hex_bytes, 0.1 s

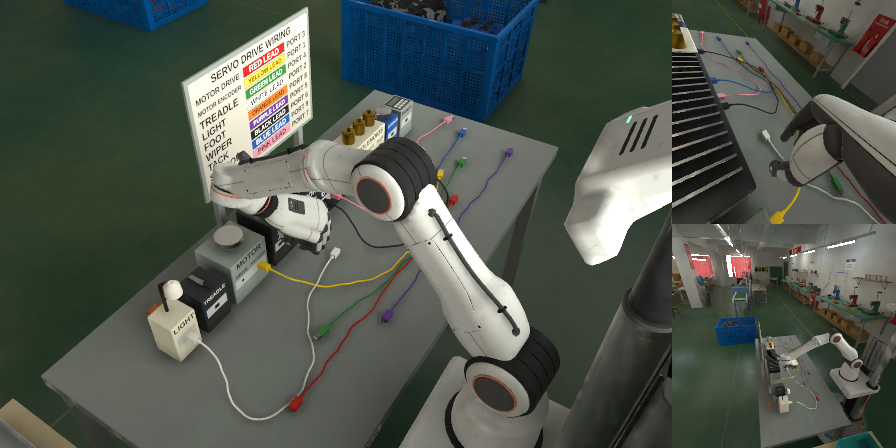R -83 985 1026, -2 97 26, 100 0 9, 25, tips 21 34 177, 22 99 178, 9 62 105, -14 57 93, -31 56 85. Base. Camera 1095, -1 67 74, 100 1 0

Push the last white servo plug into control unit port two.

83484E81B7C78198C8D18800800800800800800800800800800800800800800800800800800
